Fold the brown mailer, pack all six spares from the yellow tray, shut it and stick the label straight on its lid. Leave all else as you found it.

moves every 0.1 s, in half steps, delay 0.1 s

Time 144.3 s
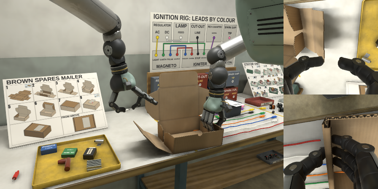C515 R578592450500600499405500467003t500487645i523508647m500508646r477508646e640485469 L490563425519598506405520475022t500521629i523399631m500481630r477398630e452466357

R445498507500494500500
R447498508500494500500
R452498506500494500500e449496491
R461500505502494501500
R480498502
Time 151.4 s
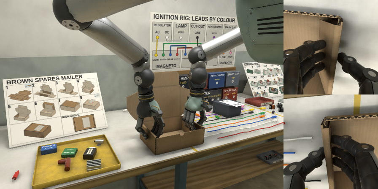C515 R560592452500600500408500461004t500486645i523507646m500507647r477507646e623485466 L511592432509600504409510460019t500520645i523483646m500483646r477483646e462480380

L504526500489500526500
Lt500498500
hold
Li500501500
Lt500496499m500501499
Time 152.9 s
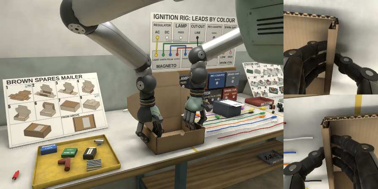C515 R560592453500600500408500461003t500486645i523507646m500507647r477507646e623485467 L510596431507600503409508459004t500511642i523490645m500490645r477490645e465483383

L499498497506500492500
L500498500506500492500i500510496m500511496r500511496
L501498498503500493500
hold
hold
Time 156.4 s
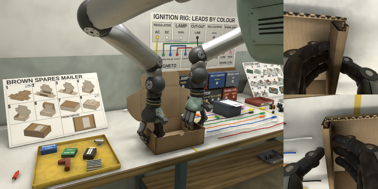C515 R560592452500600500408500460020t500479645i523516647m500516647r477517646e623486466 L510598432491600497409491460004t500512643i523491644m500491645r477491645e472484393

Rt500491500i500510500m500510500r500510500
Rt500495500i500506500
Rt500498500
hold
R500498500t500501500 L502514496500500500500
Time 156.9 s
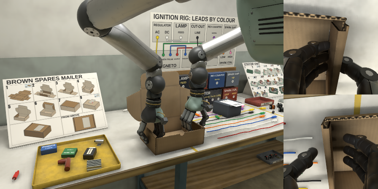C515 R560592452500600500408500460045t500467645i523530647m500530647r477530646e623486466 L510598432491600497409491460004t500512643i523491644m500491645r477491645e472484393

L500512496504500502500
R500494500 L500508496508500506500
R501490498 L501506494514500508500
R501476498 L501506494520500509500e493502491
R500460500 L501506492524500510500
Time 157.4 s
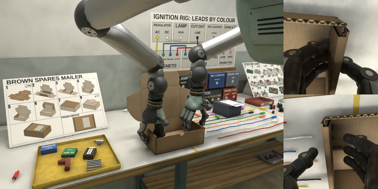C515 R560590452500600500408500460045t500468645i523530647m500530647r477531646e623485467 L510598431488599505409491459004t500512643i523491644m500491645r477490645e471484391

R491440501 L503506493525500513500
R474430500 L503506493525500513500
R444448498 L503504493526500511500
R420476494e416470477 L501506492524500510500
R407492495e401472467 L501506494522500509500
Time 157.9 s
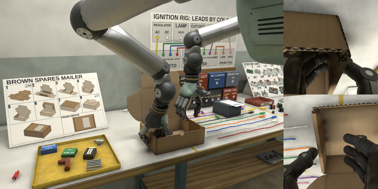C515 R551577452500600500408500461045t500468645i523530647m500530647r477531646e619478467 L511598431478594527410492457004t500512643i523491644m500490645r477490646e469486388

R406496497e406488460 L501504494519500510500
R406498497500498500500 L500504496514498508500r500512494
R407500495 L500504496508500506500
R409502494 L500504496505500504500
R414506492
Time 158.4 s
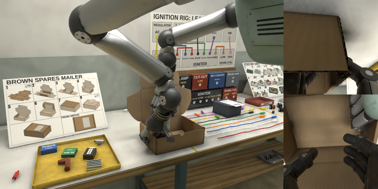C515 R525576451501600499408500460045t500468645i523530647m500530647r477531646e594475455 L511598431473588539410492456004t500512643i523490644m500490645r477490646e468489386

R433510489
R457514488
R481508494
R496502498
hold
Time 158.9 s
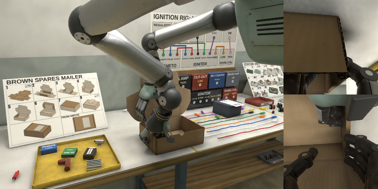C515 R511579449501600499409500460045t500468645i523530647m500531647r477531646e579478440 L510598431473588539411492456004t500512643i523490644m500490645r477490645e468489386

hold
hold
hold
R502502496
R499506497
R499510497 L501506498
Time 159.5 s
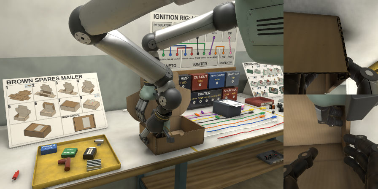C515 R511579449500600500409500460045t500468645i523530647m500531647r477531646e579479440 L510598431473588539411492456004t500512643i523490644m500490645r477490645e468489386

R502512496
R503514497 L501508498
R504514500 L501510498
R504514502 L501512498
R504520502
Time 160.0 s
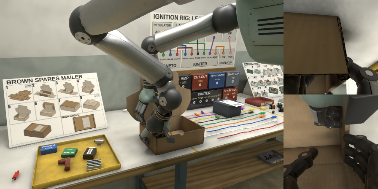C515 R510582448500600499409499460044t500468645i523529646m500530646r477530646e578481439 L510598431473588539411492456004t500512643i523490644m500490645r477490645e469490386

R502524501i500502501r500501501e494536478
R504530502e496550474 L499512497
R507532503502502496500i500505502m500504502r500504502e497550472
R509534504m500506503e495540472 L501512498
R511536505i500508503m500507503r500507503e490530472 Lt500480489m500511495
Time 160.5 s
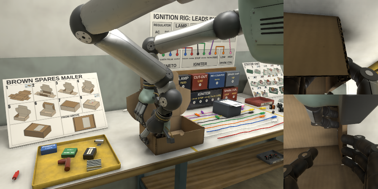C515 R510583448497600499409497459040t500468645i523526645m500526645r477526645e579487437 L510598431472588540411492456004t500512643i523490644m500490645r477490645e469490386

Ri500509504m500509504r500508504e488522473
Ri500510504m500510504r500509504
Ri500511504r500510504
Ri500512504m500511504r500510504
Rm500511504r500510504
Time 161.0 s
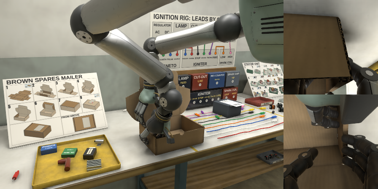C515 R510583448497600498409496459042t500468645i523527645m500527645r477527646e580489438 L510598431472588540411492456004t500512643i523490644m500490645r477490645e469490386

Ri500512503m500511503r500510503 Lt500484493i500506498m500508497r500509496
R512528503m500511503r500510503 L501508498t500494498i500502499m500503499r500503499
R512518503i500511503 L503504499t500499500i500499500m500499500r500499500
R510506502 L503502499t500500499r500498500
R510492502i500505501r500503501 L503500499t500499499m500498500
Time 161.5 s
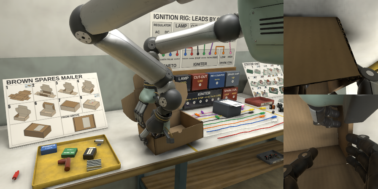C515 R510582448497600498409496459050t500468645i523536648m500536648r477536648e580489439 L510598430472588539411492456007t500515644i523490643m500490645r477491645e469490386

R513472499i500502500m500501500r500500501 L503496499t500499499i500498501r500497501
R521452496i500496499m500496499r500496499e512472523 L503494497t500501499i500496500m500496500r500496500
R553452499503498499500i500493498m500493498r500494498e544474556 L504492495t500508500i500491501m500491501r500489501
R581460504i500492498m500493498r500494498e573474574 Lt500514501i500487502m500487501r500486501
R602468511500496500500r500496499e586462578 L504486500496500498500t500516501i500485502m500485501r500485501e498488504
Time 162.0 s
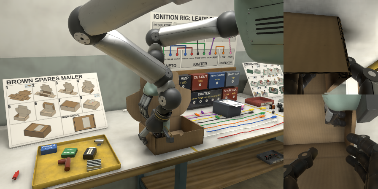C515 R517574449500600500409500459048t500468645i523535648m500534648r477534648e586485446 L510598430473588539411492456017t500518643i523484644m500484645r477483645e469489386

R618474513499494497500e596442576 L505470504491500496500t500515502i500485502m500486501r500487501e497476507
R630478512499494497500e602426567 L502450505482500490500t500509501i500490501e491458505
R631480508498494499500e601418554 L502438501472500484500
R635480505496494498500e604424542 L499430497466502479500m500497500r500497500
R634484503496494498500e610454532 L497432492461502475500
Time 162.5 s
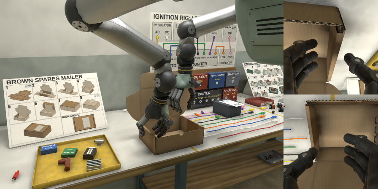C515 R549567453500600501411500454045t500468645i523531647m500531647r477531647e613468466 L511586431482595525410493458047t500533645i523468646m500468647r477468647e466481387

R630486501498494499500e617476526 L483436480465502474500t500501500i500499500
R632488502498494499500e622486515 L460442457472502479500
R630486501500494500500e626486506 L441452435482500486500
R629486499498492499500e628488496 L430470420490500493500
R628482500499492497500e627488487 L424474418
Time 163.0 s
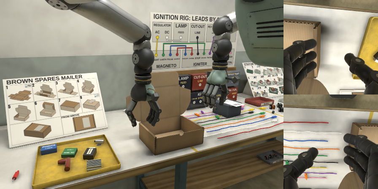C515 R585563454499600500414500449045t500468645i523531647m500531647r477531647e645461471 L501571420499600501409500459049t500534645i523467646m500467646r477467647e457469374

R623490498501494498500e619492477 L428482419
R607492500500496500500 L439484433
R575492502500496500500 L457488453
R545496502 L476494475
R519500502 L489498489
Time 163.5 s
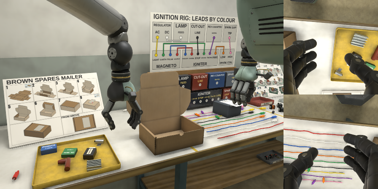C515 R612561454500600500417500445045t500468645i523531647m500531647r477531647e676458465 L485567402500600500408500460049t500534645i523467646m500467646r477467647e450466347

hold
hold
hold
B502504500
B506516501
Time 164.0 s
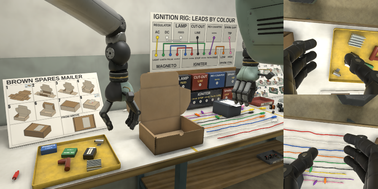C515 R613561455500600500417500445045t500468645i523531647m500531647r477531647e679458464 L485567402500600500408499460049t500534645i523467646m500467646r477467647e450466345

B512529501
B515537502
B515536502
B510526502
hold
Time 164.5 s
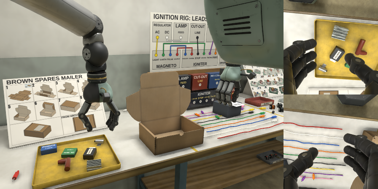C515 R593561454501600500417501444045t500468645i523531647m500531647r477531647e662458465 L465568401500600500409500459049t500534645i523467646m500467646r477467647e434466344

R520500498499500502500
hold
hold
hold
hold
